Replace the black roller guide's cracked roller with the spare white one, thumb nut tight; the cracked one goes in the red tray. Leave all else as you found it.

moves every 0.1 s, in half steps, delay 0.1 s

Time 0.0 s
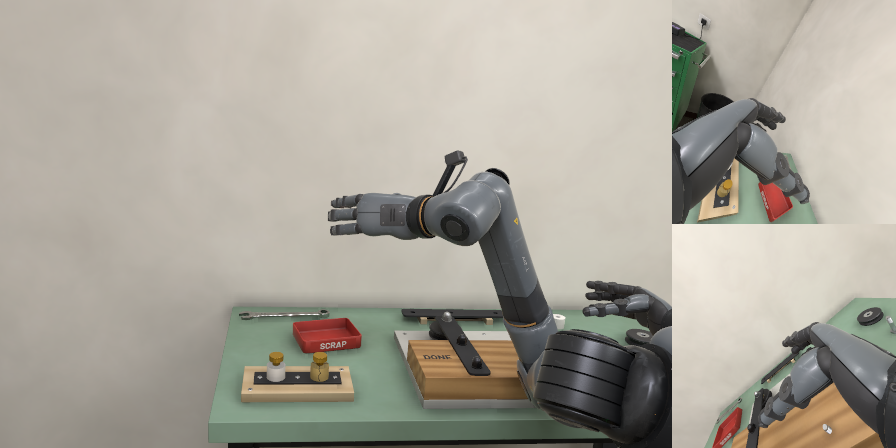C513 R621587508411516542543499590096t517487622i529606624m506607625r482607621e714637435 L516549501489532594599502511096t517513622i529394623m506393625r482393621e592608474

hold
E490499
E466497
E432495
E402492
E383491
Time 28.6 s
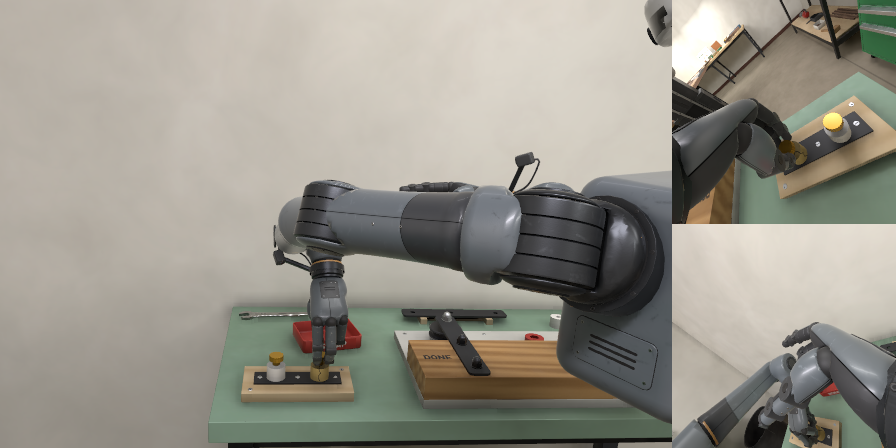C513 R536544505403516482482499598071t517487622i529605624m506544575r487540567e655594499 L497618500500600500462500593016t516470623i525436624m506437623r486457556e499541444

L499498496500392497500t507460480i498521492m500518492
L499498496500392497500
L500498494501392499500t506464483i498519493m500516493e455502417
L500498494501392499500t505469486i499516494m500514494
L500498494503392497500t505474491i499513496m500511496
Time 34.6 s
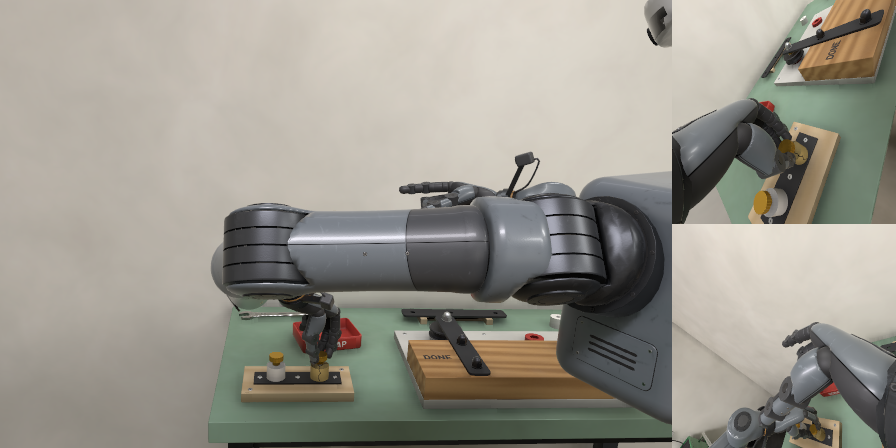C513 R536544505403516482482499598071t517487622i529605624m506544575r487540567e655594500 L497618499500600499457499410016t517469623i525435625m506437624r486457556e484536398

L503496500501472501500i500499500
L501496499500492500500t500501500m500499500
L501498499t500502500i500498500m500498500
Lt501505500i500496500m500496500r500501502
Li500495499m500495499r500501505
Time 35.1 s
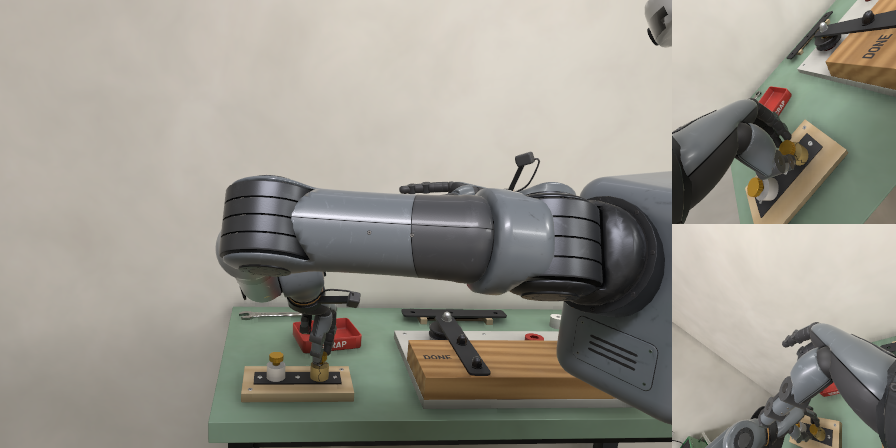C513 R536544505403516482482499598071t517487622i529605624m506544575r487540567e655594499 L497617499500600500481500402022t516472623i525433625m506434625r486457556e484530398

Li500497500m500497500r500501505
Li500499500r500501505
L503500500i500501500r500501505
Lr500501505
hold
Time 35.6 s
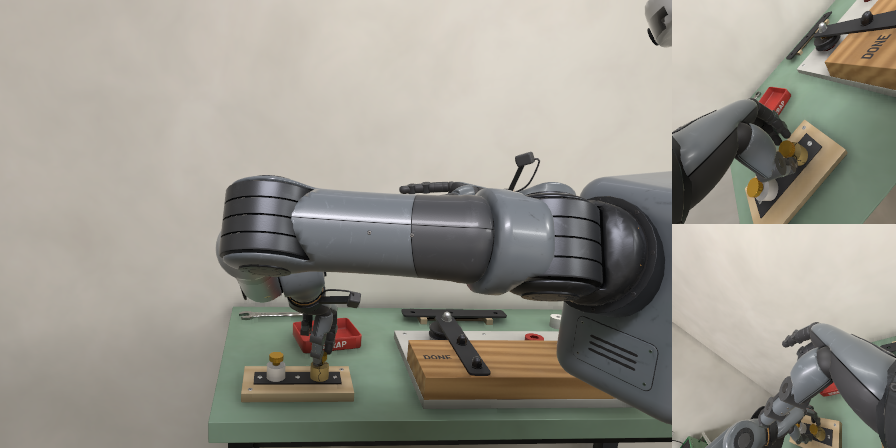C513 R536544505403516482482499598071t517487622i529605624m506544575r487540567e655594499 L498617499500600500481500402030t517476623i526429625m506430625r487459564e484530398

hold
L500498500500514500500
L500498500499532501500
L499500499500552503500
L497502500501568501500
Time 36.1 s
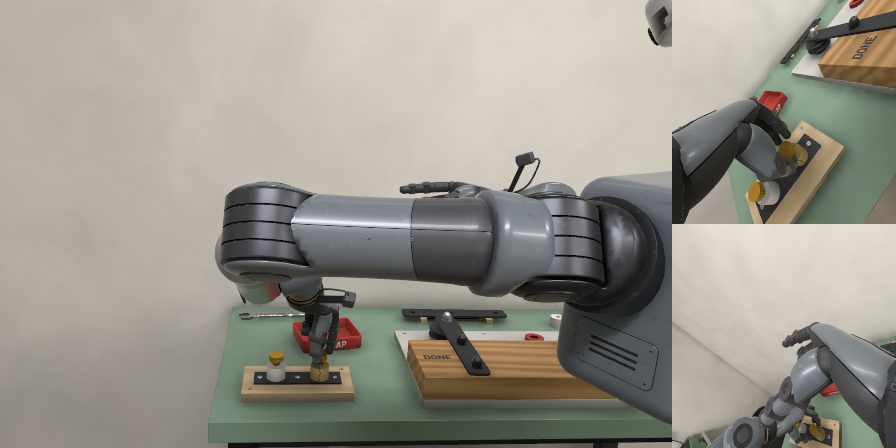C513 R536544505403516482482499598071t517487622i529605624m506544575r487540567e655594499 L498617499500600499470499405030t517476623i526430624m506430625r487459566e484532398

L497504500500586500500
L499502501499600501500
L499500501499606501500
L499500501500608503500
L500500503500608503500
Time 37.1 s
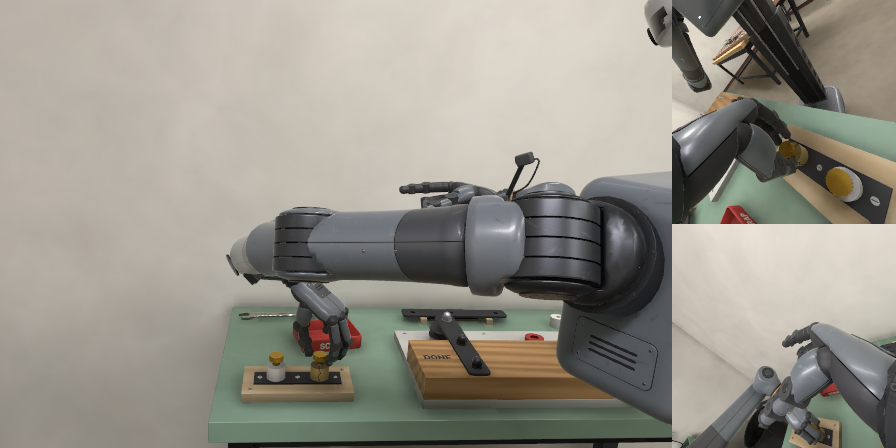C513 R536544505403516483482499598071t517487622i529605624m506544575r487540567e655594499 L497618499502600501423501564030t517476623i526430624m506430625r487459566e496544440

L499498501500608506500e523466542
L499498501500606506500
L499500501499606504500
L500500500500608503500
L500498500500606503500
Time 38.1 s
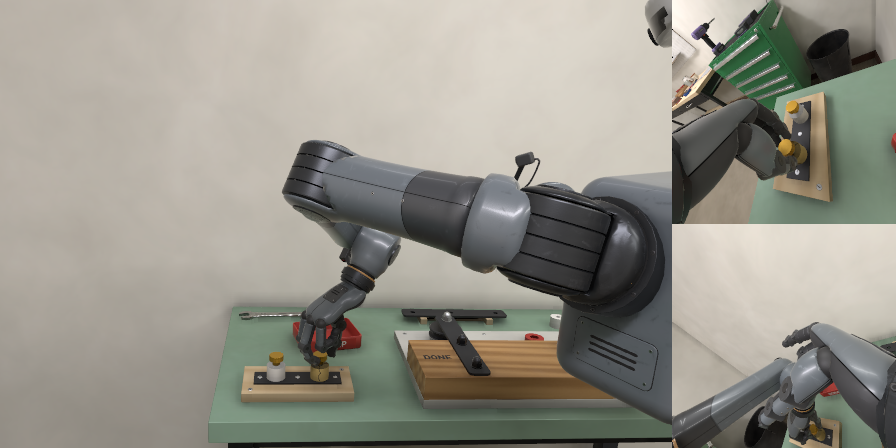C513 R536544505403516482482499598071t517487622i529605624m506544575r487540567e655595500 L497618500500600500585500553024t517474623i525433625m506434625r487459566e496524441

L501500501500512500500t500497500i500500499
L500500503500476500500t502481494i499512496m500510496r500500499
L500500503500450500500t505464483i498521492m500519491r500500497
L500500503501432499500t505468486i498519494m500517492
L499498501501414499500t506467485i498520493m500517492r500500497
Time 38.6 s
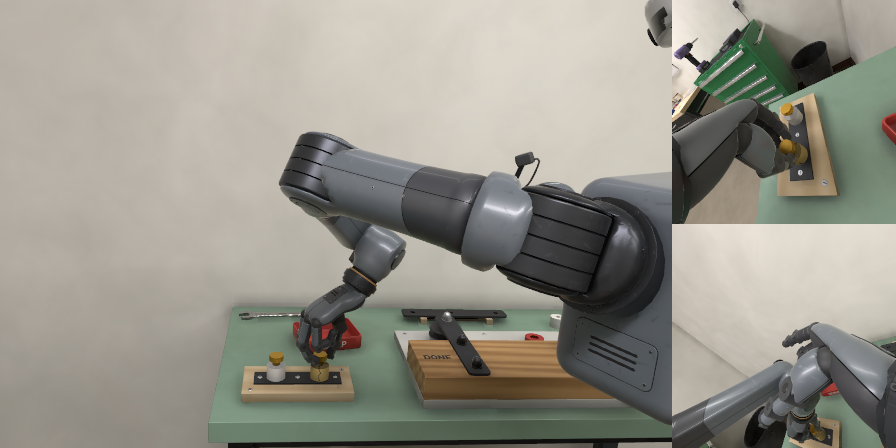C513 R536544505403516482482499598071t517487622i529605624m506544575r487540567e655595500 L497618500500600500583500556016t515468623i525435624m506437624r487459564e497525442

L497498500500398497500t507466483i498522492m500518491r500500497
L497498500500392497500
L497498500501392499500t506471487i499518494m500514493r500500497
L499498499501392499500t505477491i499515495m500511495
L497498497501392499500t505480493i499513496m500509496r500499497
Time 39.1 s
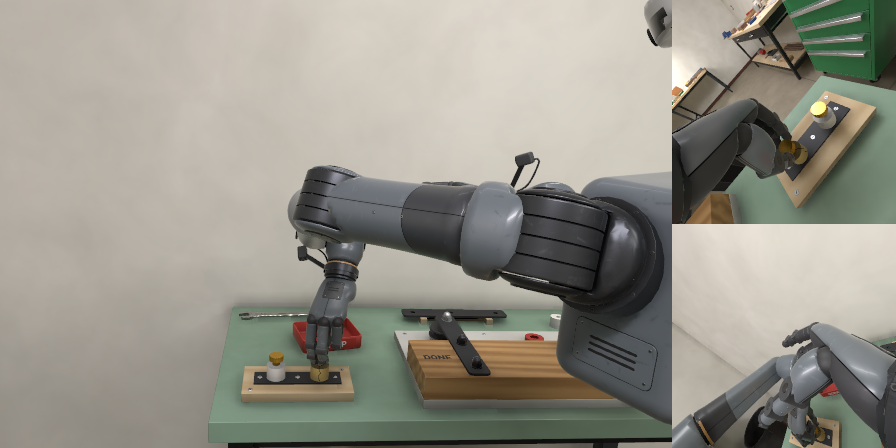C513 R536544505403516483482499598071t517487622i529605624m506544575r487540567e655595500 L497617500500600500512500599015t515469623i525435625m506438624r487459561e500535446

L497498497500392497500t504483495i499511497m500507497
L499498496500394497500t504485495i499510497r500499498
L499498496501394499500t503485495m500506497r500499498
L499498496501392499500t504483494i499511497
L499498496501392499500t504476491i499514496m500509496
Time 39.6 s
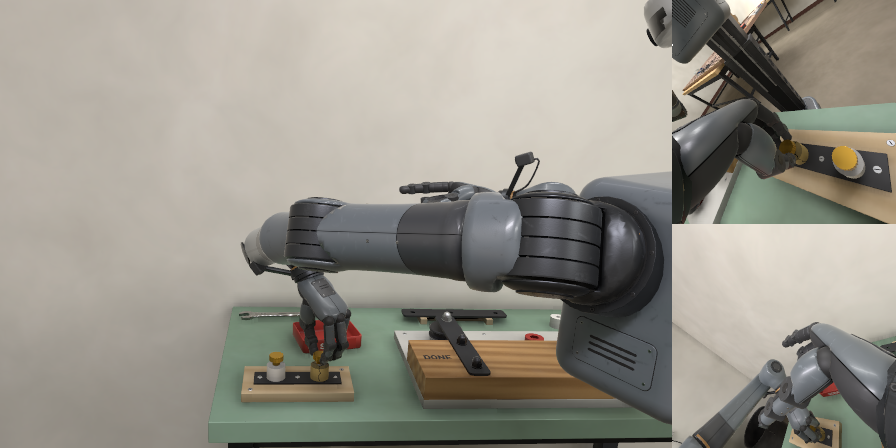C513 R536544505403516482482499598071t517487622i529605624m506544575r487540567e655595500 L497618500500600500416500554017t516470623i525435624m506438624r486458557e493545435

L500498494501392499500t506466485i498519493m500514493
L500496494503392497500t506463482i498521492m500516492e462488396
L500496494503392497500t507462482i498522492m500517492
L503496494501392499500t507464484i498521493m500516493
L503496494501394499500t507468486i498520493m500515494
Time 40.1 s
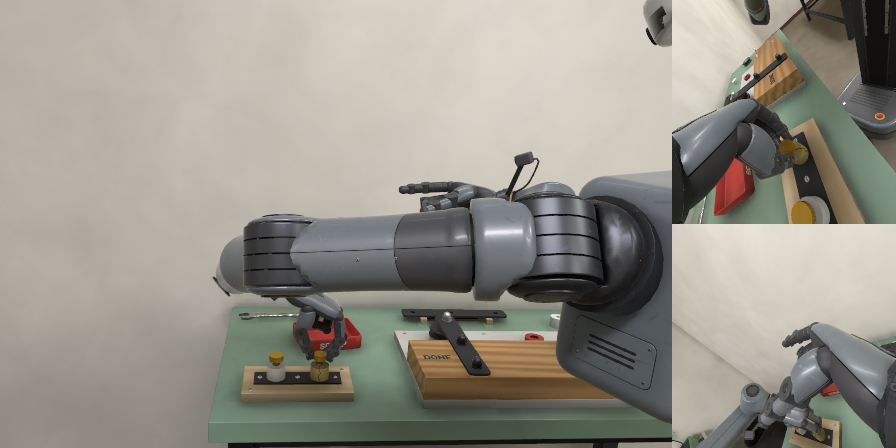C513 R536544505403516482482499598071t517487622i529605624m506544575r487540567e655594499 L497618499499600499410499457015t515469623i525435625m506439624r486457556e485542409

L504496496503398497500t507472489i499517494m500512495
L504496496503406497500t505481494i499511497m500508497
L506496497501422499500t501493499i500504499m500503499
L506496497501446499500t499500500i500499500m500500499
L506498497501486499500t499501500m500499500
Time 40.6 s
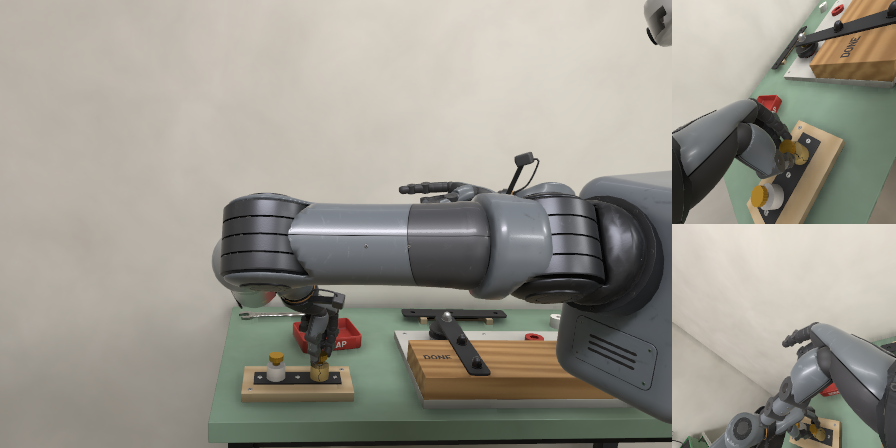C513 R536544505403516482482499598071t517487622i529605624m506544575r487540567e655594499 L497618499500600499473499404017t515470623i525435625m506438625r486457556e484531398

L503498497500522500500t500501499i500498500m500499499
L503498497499548501500t501502499i500498499m500498499
L501500499500568503500t501505499i500495499m500495499r500501502
L500502500500588503500t502505501m500495500r500501505
L500500500499600501500i500498500m500495500r500501505
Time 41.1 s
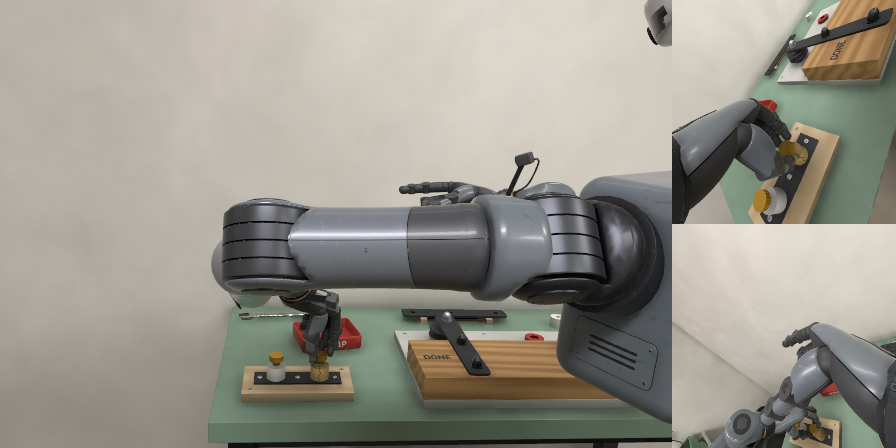C513 R536544504403516482482499598071t517487622i529605624m506544575r487540567e655594499 L497617499500600500440499420026t515474622i526430624m506432624r487458557e484540402

L499500501500606500500m500498500r500501505
L497500503499608501500r500501505
L499500501500606503500r500501505
L500500503499606504500
L501500501499608504500
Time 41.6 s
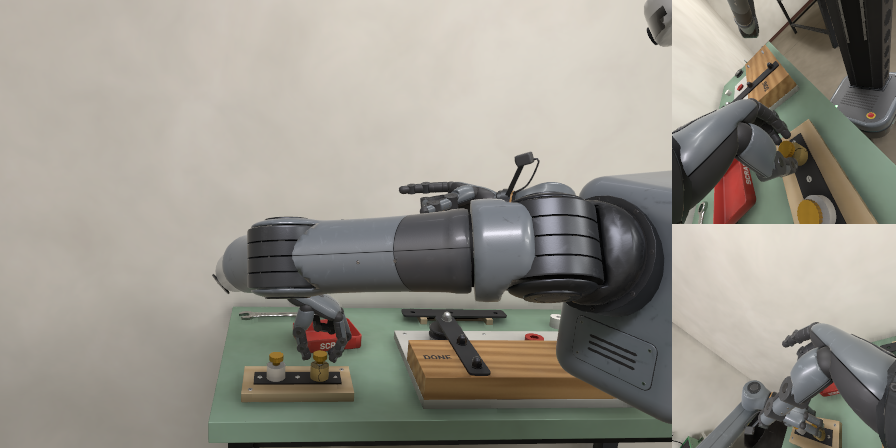C513 R536544505403516483482499598071t517487622i529605624m506544575r487540567e655594499 L497617499501600501400501498031t516477624i526429624m506429624r487460565e488545421

L500500503499608504500
L499500501499606504500
L499500501499606504500
L499500501500608506500
L499498501500608506500
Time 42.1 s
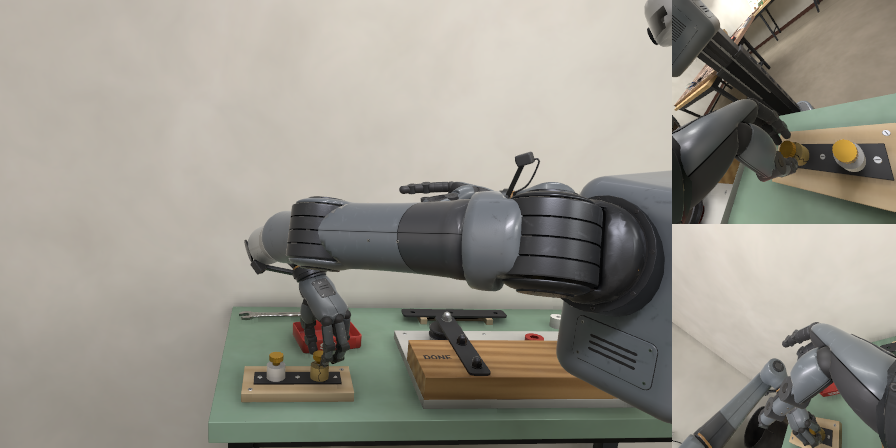C513 R536544505403516482482499598071t517487622i529605624m506544575r487540567e655594499 L497617500502600501454500589031t516477624i526429624m506429624r487460566e499541444

L499498501500608506500e506454514
L499500501500606506500
L500500500499606504500
L500498500500606503500t500497500i500502500m500502500
L503498500500602503500t500495500i500504500m500504500
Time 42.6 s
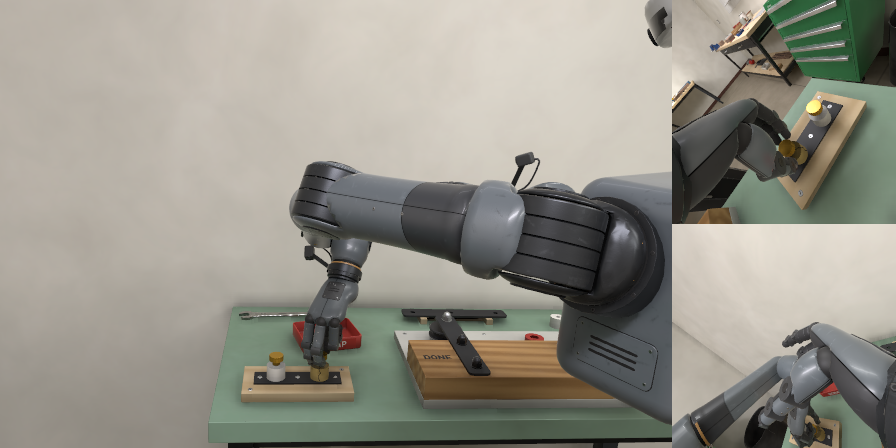C513 R536544505403516482482499598071t517487622i529605624m506544575r487540567e655595500 L497617500500600500553500585031t516477624i526429624m506429624r487460566e498529444

L503498500500592503500t500495500
L503498500499574501500t500495500i500504500m500504500
L501500499500554500500t500496500i500499500m500504500
L500500500500528500500m500504500
L500500500500508500500t502480493i499511497m500508497r500500499
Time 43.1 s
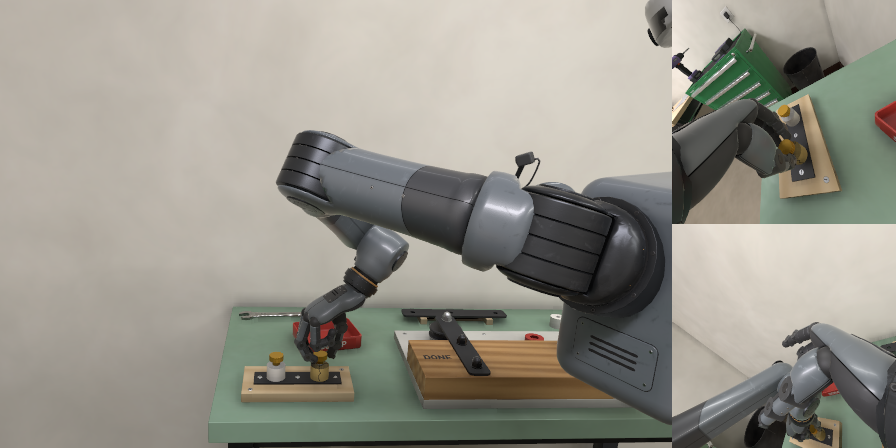C513 R536544505403516482482499598071t517487622i529605624m506544575r487540567e655595500 L497617500500600500595500530021t517471624i525432625m506435624r487460566e494522437

Lt505463482i498520493m500516492r500500497
Lt504467485i499518495m500514493
Lt505465483i498519494m500516493r500500497
Lm500516492r500500497
L499500501500492500500t505467484i499518494m500515493r500500497
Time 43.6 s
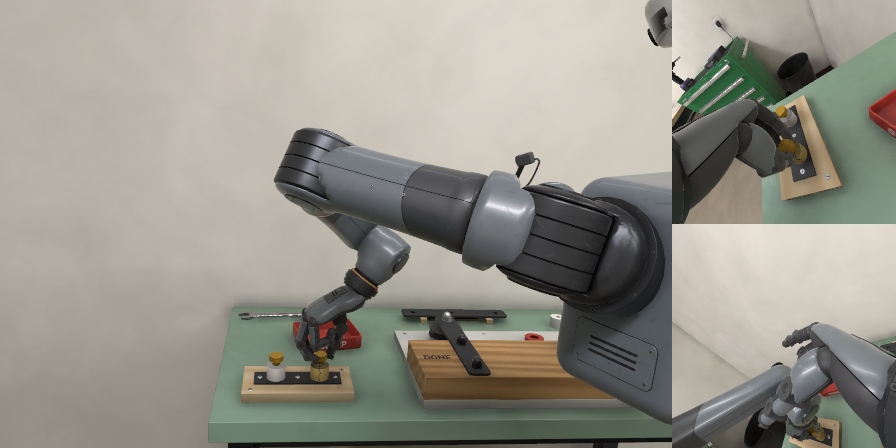C513 R536544505403516482482499598071t517487622i529605624m506544575r487540567e655595500 L498617500500600500596500529016t516467623i525434624m506436624r487460563e494522437

L499500501500478500500t504471487i499516495m500514494r500500497
L499500501500458500500t505473488i499514495m500513494r500500497
L497500500500440497500t505475490i499513496m500512495
L497500500500424497500t505474489r500499498
L499500499501406499500t505475490m500511495r500499498
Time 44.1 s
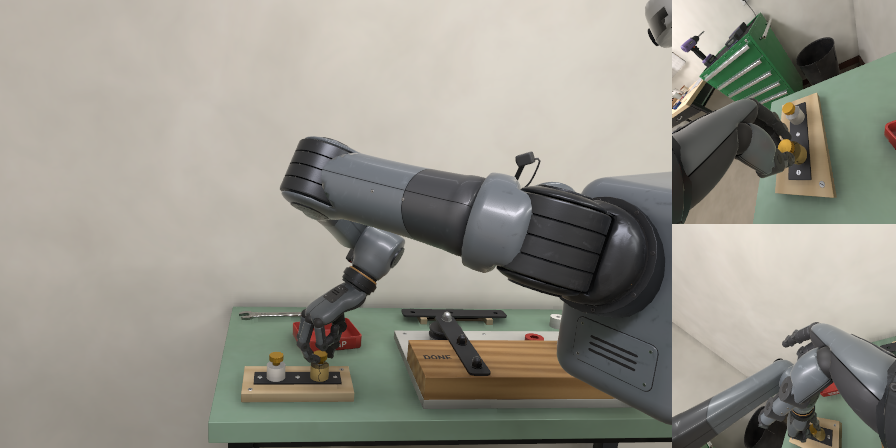C513 R536544505403516482482499598071t517487622i529605624m506544575r487540567e655595500 L497617500500600500578500562016t515468623i525435624m506436624r487460559e497527443

L499500499501396499500t505476490i499512496
L499500499500394497500r500499499
L497500497500394497500t505475490
L499500496500394497500t505470487i499515495m500513494r500498499
L499500496501396499500t506466484i499516494m500514493
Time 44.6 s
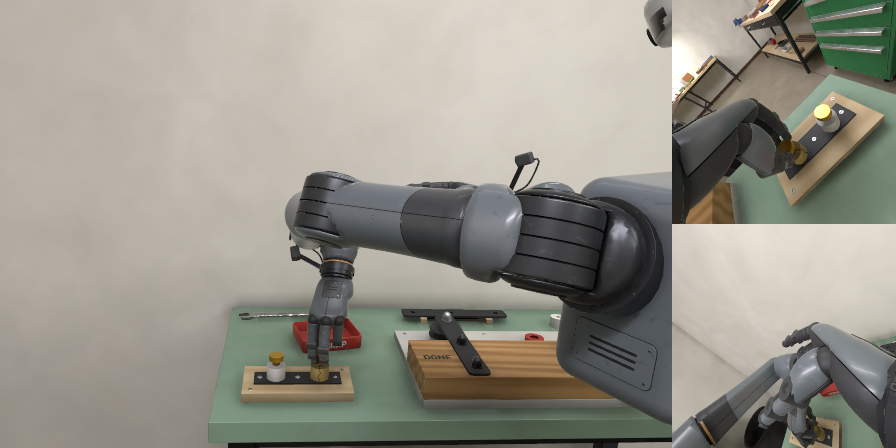C513 R536544505403516482482499598071t517487622i529605624m506544575r487540567e655595500 L497617500500600500491500600016t516469623i525435624m506436623r487458557e500539446

L500498494501396499500t506465483i499517494m500515493
L501498496501394499500
L501498496501394499500t507464482e464512439
L503498494501394499500t507465483
L503498494501394499500t507466484
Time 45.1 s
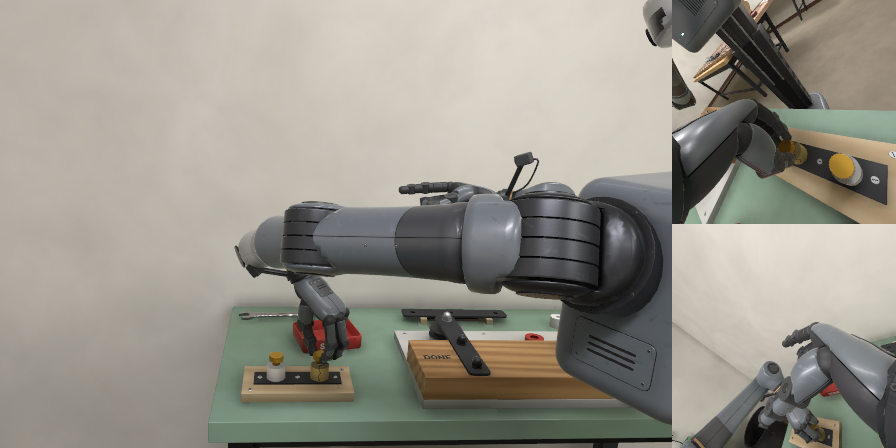C513 R536544505403516482482499598071t517487622i529605624m506544575r487540567e655595500 L496617500499600500416500554016t515468623i525435624m506436623r486457556e494544437

L504496496503394497500t507467485i499515495m500514494
L504496496504394499500t507469486m500513494
L504496496503394500500t507470487i499514496
L504496499501394499500t507471488m500512495
L504496499503396500500t506472488i499513496
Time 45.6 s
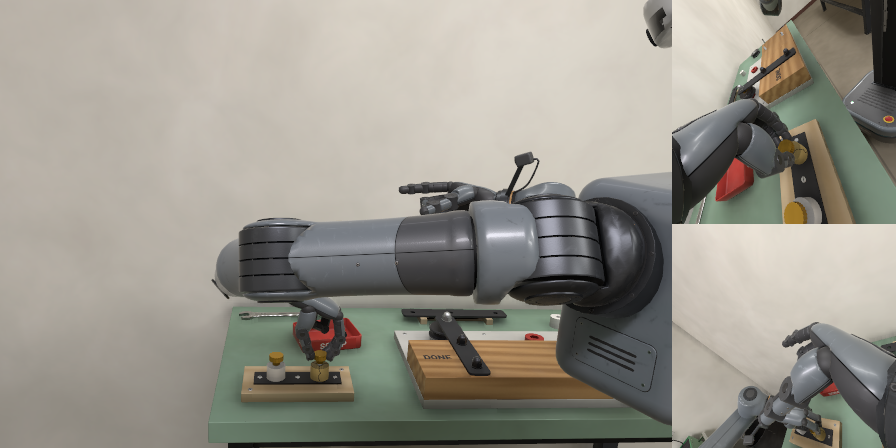C513 R536544505403516482482499598071t517487622i529605624m506544575r487540567e655595500 L497618499500600499415499447016t516468623i525435624m506436623r486457556e484542406

L506496497503402500500t506473489m500511495e494450441
L506496500504416499500t502486496i499507498m500506498
L506496500503434500500t500501500i500501500m500501500
L506496500503466500500i500499500m500499500
L503498500501506501500t500501500i500498500m500499500
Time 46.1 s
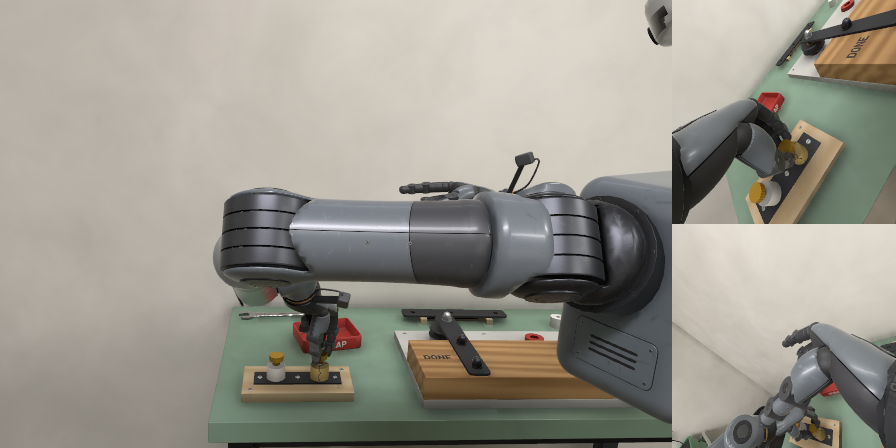C513 R536544505403516482482499598071t517487622i529605624m506544575r487540567e655594499 L497617499500600499476499403019t516470623i525434624m506435624r486457556e484531397

L501498499501538501500t501501500i500498500m500498500
L500500500500560500500t500502500i500497500m500497500
L500500500499578501500t500506500i500497500m500495500r500502504
L500500500499594501500t500505500m500495500r500501505
L499500501500604503500i500499500m500498500r500501505
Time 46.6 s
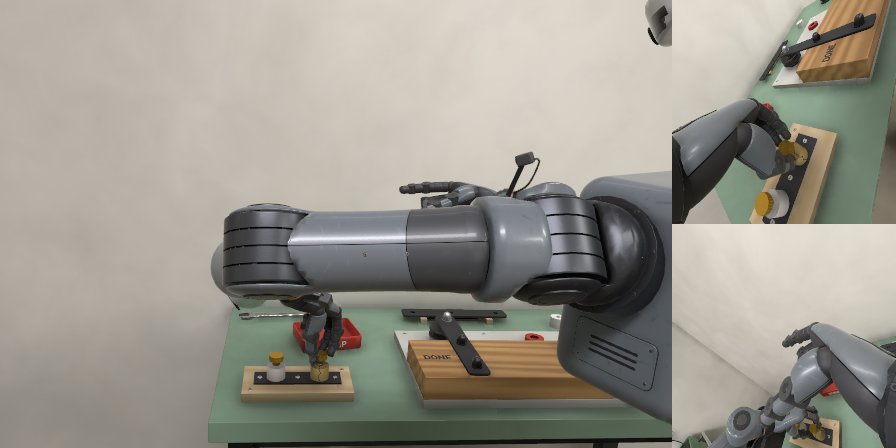C513 R536544504403516482482499598071t517487622i529605624m506544575r487540567e655594499 L497617499500600500432500426027t516474623i526430624m506430624r487458558e484541404

L499502501500606503500t501501500m500501500r500501506
L499502501499606501500
L499500501499606501500r500501504
L500500503499606504500
L500500503499608504500r500501502
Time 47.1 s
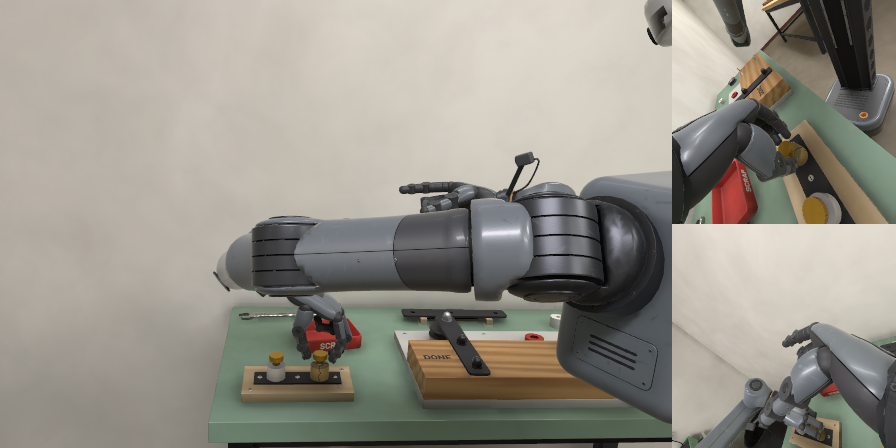C513 R536544505403516483482499598071t517487622i529605624m506544575r487540567e655594499 L497617499501600501402501518030t517477623i526430624m506430624r487459565e491545429

L500500503499608504500
L500500503497608506500
L499500501499608507500
L499500501500606506500
L499500501500608506500
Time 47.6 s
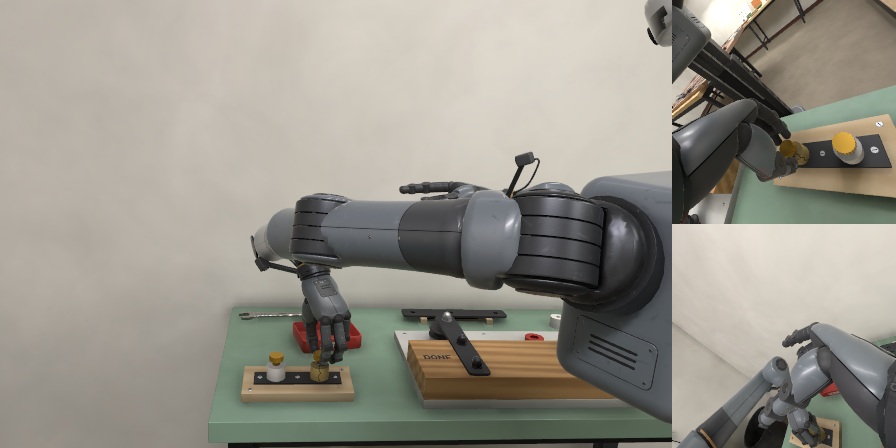C513 R536544505403516482482499598071t517487622i529605624m506544575r487540567e655594499 L497617500501600500464500593030t517477623i526430624m506430624r487460567e499540445

L500500500499608504500e503454508
L500498500500606503500
L500498500500606503500
L500498500500604503500t500496500i500504500m500504500
L500500500500598503500
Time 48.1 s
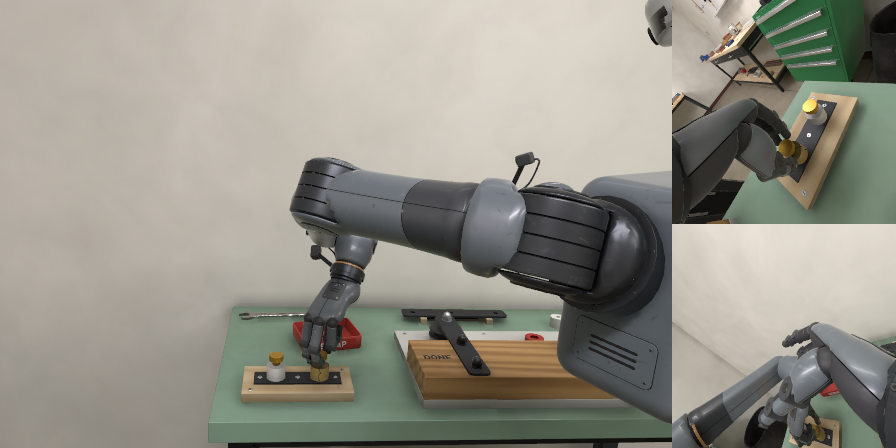C513 R536544505403516482482499598071t517487622i529605624m506544575r487540567e655594499 L497617500500600500561500579030t517477623i526430624m506430624r487460567e497528443

L503500500499584501500t500496500i500504500m500504500
L503498500499564501500t500496500i500504500m500504500
L500498500500532500500i500499500m500500501
L501498501500494500500t500497500i500499500m500499500
L501500501500462500500t500501500i500501500m500501500
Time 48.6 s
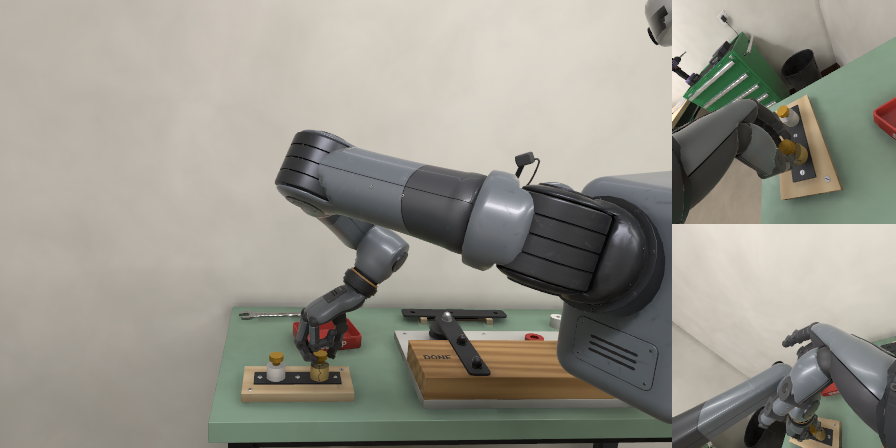C513 R536544504403516482482499598071t517487622i529605624m506544575r487540567e655594499 L497617500500600500594500533020t517471623i525433625m506435625r487460567e495522438

L499500501501440499500t502479493i499513497m500512495r500499498
L499500501501424499500t505460479i498524491m500523489r500500497
L499500499500406497500t509448465i497530486m500529483
L499500499500396497500t509450466m500527484r500500497
L499498499499394499500t510450466m500527484r500500497
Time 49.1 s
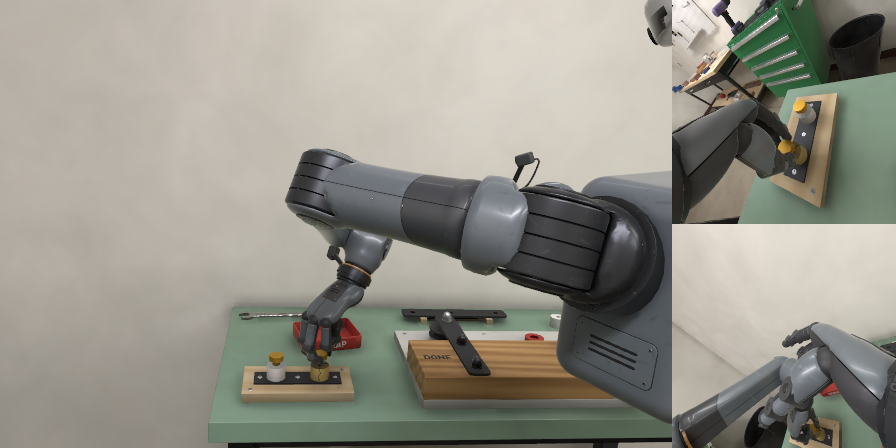C513 R536544505403516482482499598071t517487622i529605624m506544575r487540567e655594499 L497617500500600500558500581015t516468622i525436624m506436624r487460564e498530444

L500498497501394499500t511451468m500527485r500500497
L501498496501396499500t510454471i498527488m500525486r500500497
L501498496501394499500t509458476i498524490m500523488r500500497
L501498496501394499500t508463481i498521492m500519491
L501498496501394499500t507468486i499518494m500517493r500499497
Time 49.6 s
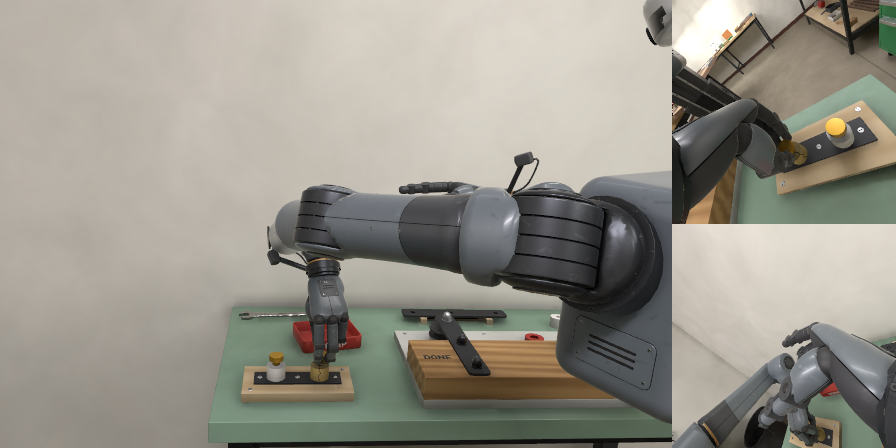C513 R536544505403516482482499598071t517487622i529605624m506544575r487540567e655594499 L497617500500600500452500588015t515468623i525436624m506437624r487460559e498543443

L501498496501394499500t506471488i499516495m500515494e464512437
L501498496501394499500t505473489i499515495m500514494
L501498496501394499500t504475491i499513496m500512495r500499499
L501498496503394497500t503476491r500498499
L503496494504394499500t504474489i499514495m500513494
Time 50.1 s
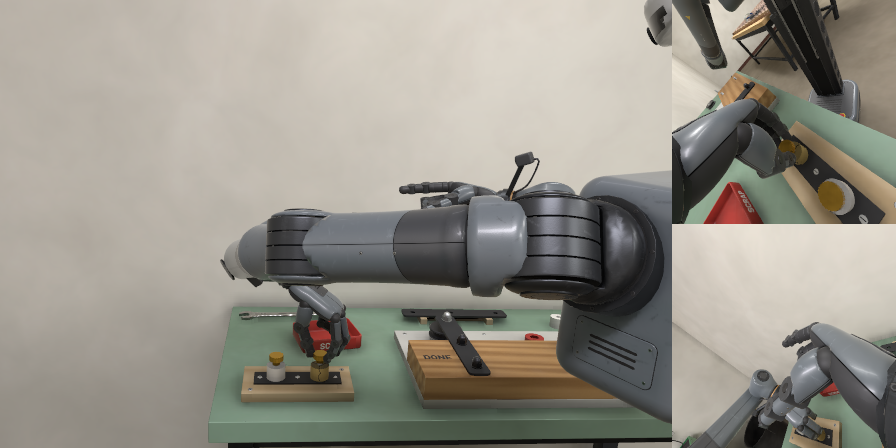C513 R536544505403516482482499598071t517487622i529605624m506544575r487540567e655594499 L497617499500600499400500506016t517469623i525435625m506437625r487458557e488545422

L503494494503394500500t504470487i499516494m500514493
L503494497501394499500t505466484i498519493m500517491
L503492497503396500500t506461481i498521492m500520490
L506494497503402500500t506460479i498522491m500520490e494448441
L506496500504416499500t506459478i498523491
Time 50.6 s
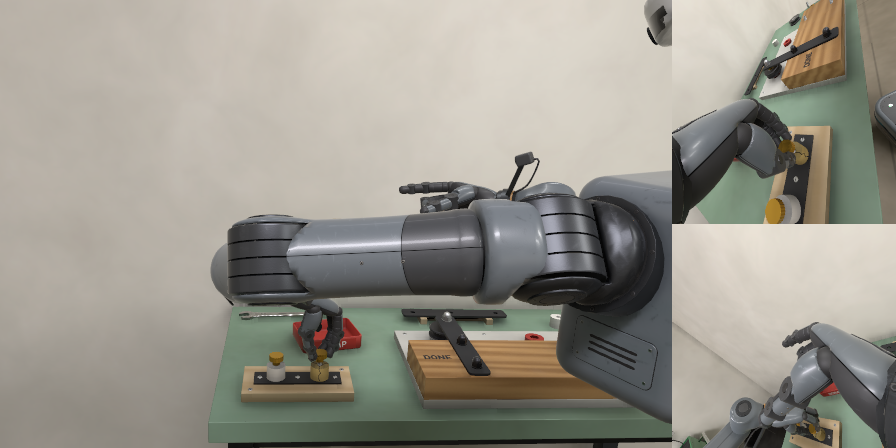C513 R536544504403516482482499598071t517487622i529605624m506544575r487540567e655594499 L497617499500600498442499419015t517468623i525435624m506437624r486457556e484537399

L504494501503436500500t506460479i498522491
L504496501503458500500t506462481i498521492m500519491
L503496500501482499500t505464482i498520492m500518491
L501498499t505466484i498519493m500517492
L501500499500500500500t504468486i499518494m500516493
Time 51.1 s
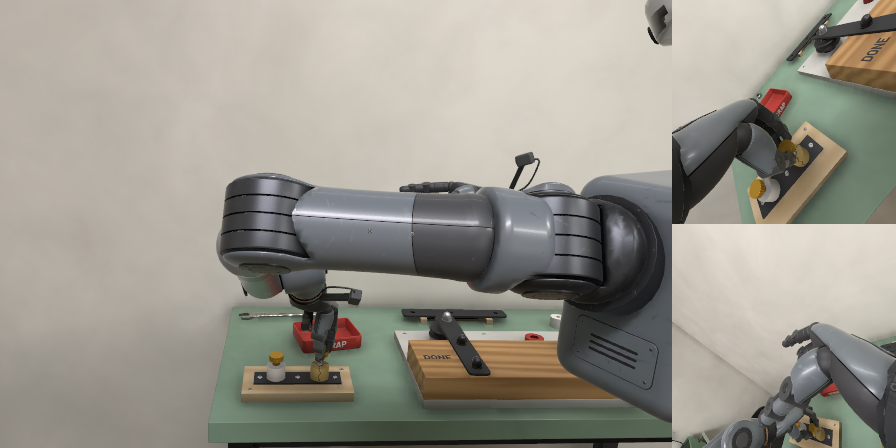C513 R536544505403516482482499598071t517487622i529605624m506544575r487540567e655594499 L498616499500600500481500402015t517468623i525435624m506437624r486457556e484529397

L500500500t504469486
Lt504470487i499517494m500515493
Lt504471488
R499504499t500503501i499492502 L501498499t504472488i499516494m500514493
R490522499500500494500t500508502i499487502 L501488499
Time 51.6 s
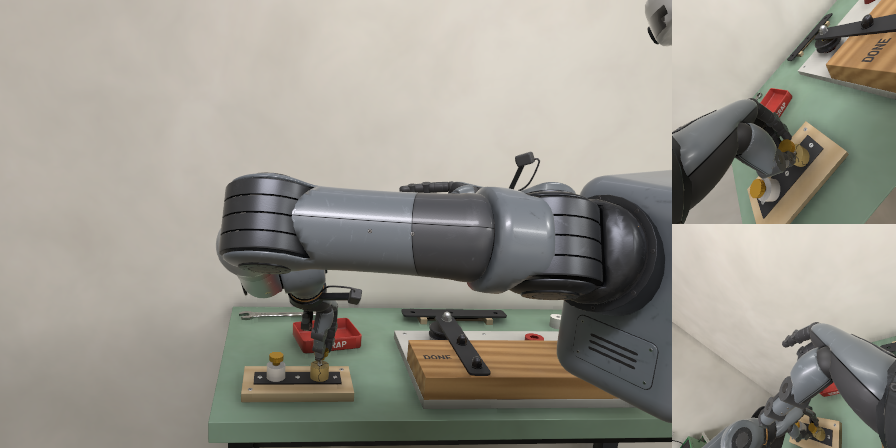C513 R536545505403516482482499598070t517487622i529604624m506544575r487540567e655594499 L498616499500600500481500402016t517468623i525435625m506437624r486457556e484529397

R480544500500500486500t500512502i499484501 L499478499m500515493
R469566500500500477500t500510501i499489500e487496510 L486472497t504467485i498519493m500517492
R460584500498500473500t500511500i499490500e483496511 L472470495t504463482i498521492m500519491
R456594502500498472500t500510500i499489500e477496509 L449476492t504462481i498522492
R456596502501498470500t500510500i500496500e472496506 L432484489
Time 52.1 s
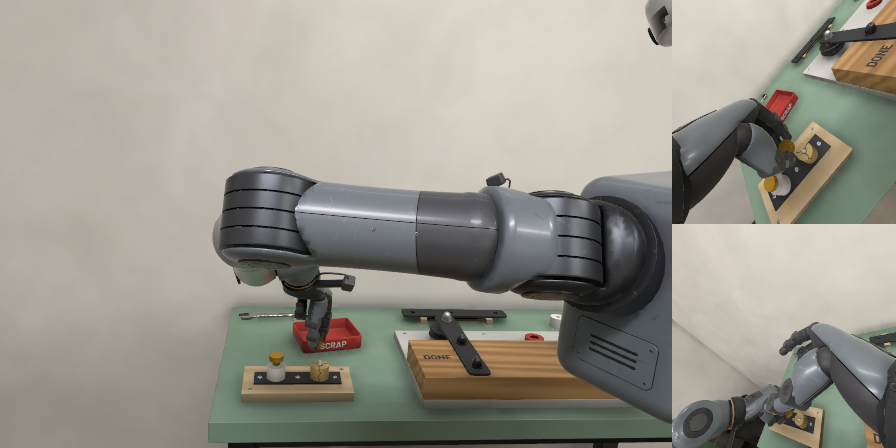C513 R528562505407533482482503598046t517502624i527585625m506544575r487540567e652594500 L493609498500600500481500402015t517468623i525435624m506437624r486457556e484527395

R455596500500500469500t500510500i500496500e468496505 L422492488t505463482
R455594500498500470500t500505500i500494499e460494503 L421494487t505464483i498521492
R456594502498500470500t501522497i498474494m500500498r500500498e458494503 L432496489t505466483i498520492m500518491
R458596500500500472500t500499500i500499500m500500501r500500499e455494500 L449496492t505467485i498519493m500517492
R458594500500500472500t500501500i500501501m500500501r500500501e452492498 L474498495t505468485
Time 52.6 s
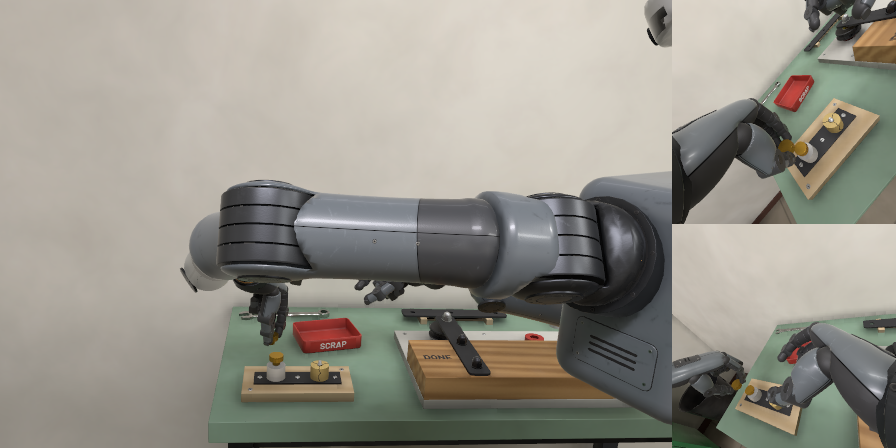C513 R515592505422559481483509598016t517522623i525565623m506544574r487540566e640592501 L472608495501600500481500402016t517468623i525435624m506437624r486457556e484530392

R458588500500500472500t499493500i501513502m500500501r500500501e448490496 L493498499t504468486i499518494
R466572500500500477500 Lt504469486m500516492
R476554502500500483500
R487528502500500489500t500499500i500502500 Lm500516493
hold
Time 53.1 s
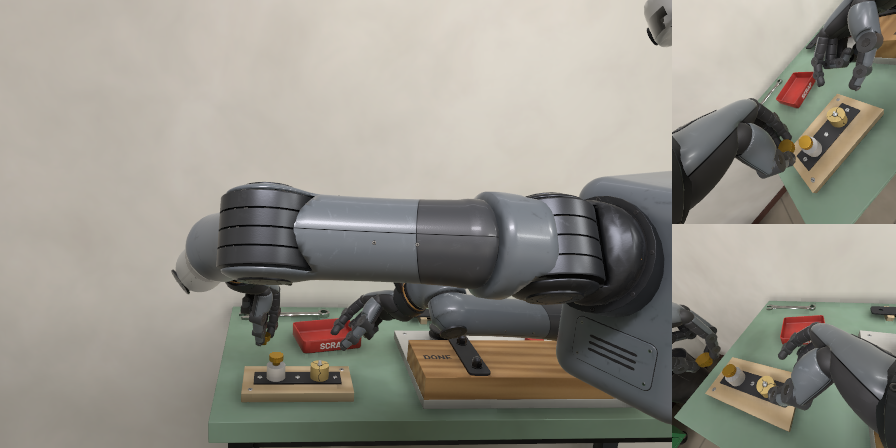C513 R507610506435573481485513598029t517515623i526578625m506544575r487540567e630591500 L471608495500600500481500402016t517468623i525435625m506437624r486457556e484530392

R501500499
hold
R500500500
R491508497 Lt504470487
R484518493
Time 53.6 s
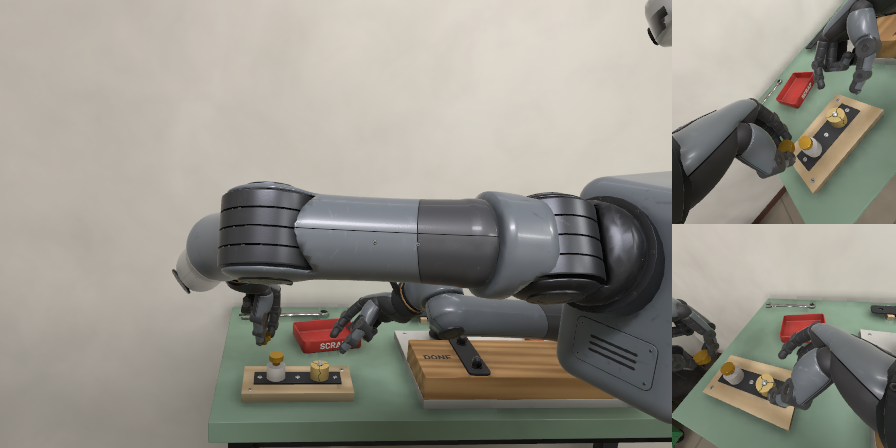C513 R506611505435573481485513598030t517514623i526578625m506544575r487540567e629591499 L472608495500600500481500402016t517468623i525435625m506436625r486457556e484530392

R477526492
R474530492
R477530492501498501500
R484528493
R489524494e490498496
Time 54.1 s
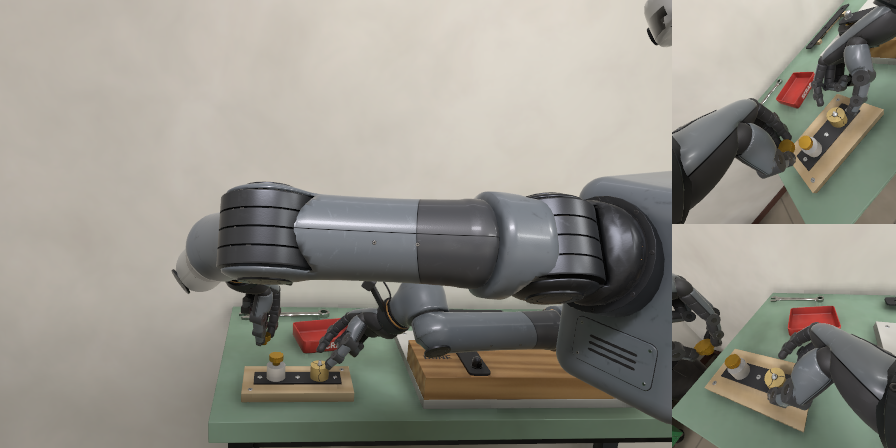C513 R501618503435573481485512598030t517514623i526578625m506544575r487540567e625591497 L471608495500600500481500402016t517468623i525435625m506437625r486457556e484530392

R491520497e493498499
R493516499e494500497
R496512499
hold
hold
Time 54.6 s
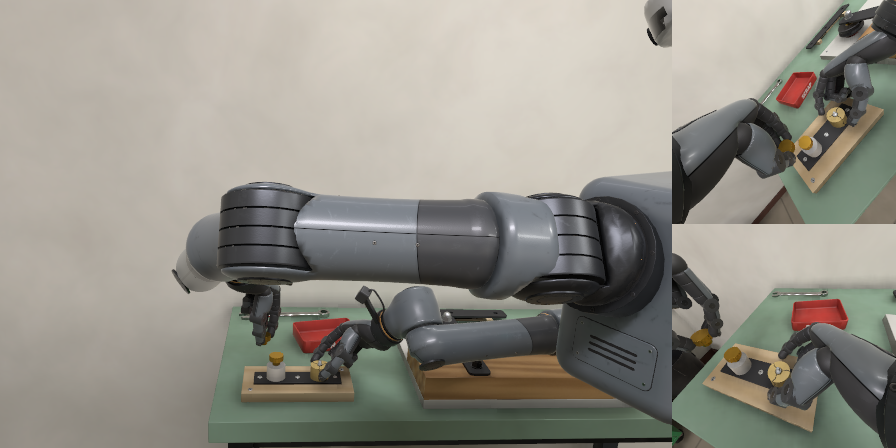C513 R498623503435573480485512598030t517514623i526578625m506544575r487540567e623591495 L471608495500600500481500402016t517468623i525435625m506437625r486457556e484530392

R500500500t500503500i500498500
R500500500t500509500i499492500
Rt500512500i499488500
Rt500501500i500498500
Rt501504499i500497499m500500499r500500499
Rt501508498i500494498m500500497r500500497
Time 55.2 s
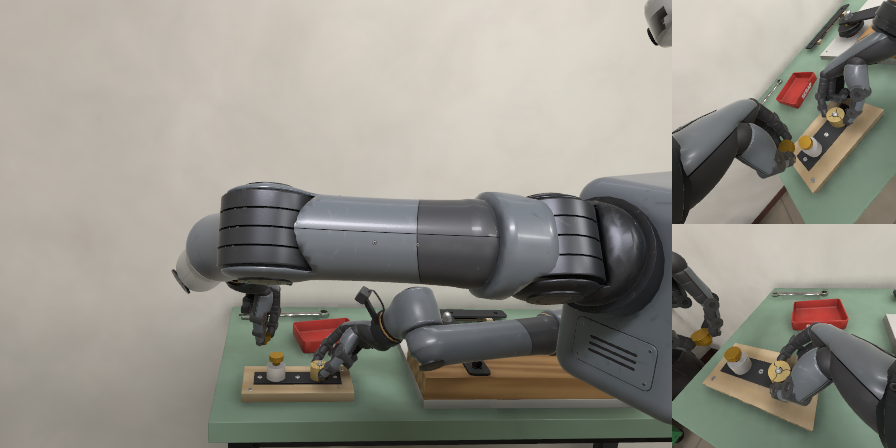C513 R498623502435573480485512598019t517521623i526570625m506544575r487540567e623591495 L471608495500600500481500402016t517468623i525435625m506437625r486457556e484530392

R501498501t501513498i499489498
R500490500t500510499i499493499m500500497r500500497
R501480501t501509499i499493499m500500497r500500497
R501464501m500500497r500500497
R501452501t502510498i499492498m500500497r500500497
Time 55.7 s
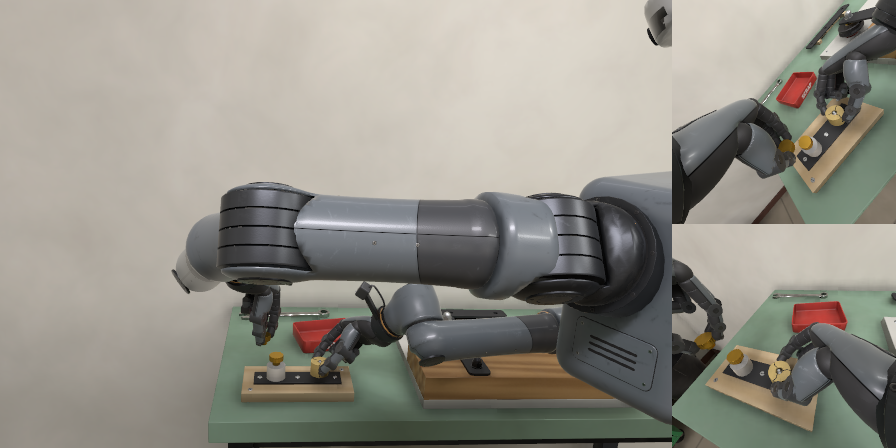C513 R499620502435573480485512598016t516524623i525568624m506544571r487540562e623591496 L471608495500600500481500402016t517468623i525435625m506437625r486457556e484530391

R500446506500502500500t502511498i499491498m500500497r500500497e492488511
R497448514500506500500t502514497i499488497m500500497e487484513
R496466535500514500500m500500497r500501497e485486507
R493486561500524500500m500500497e480488503
R492504579500530500500t503513497m500500497e476486499
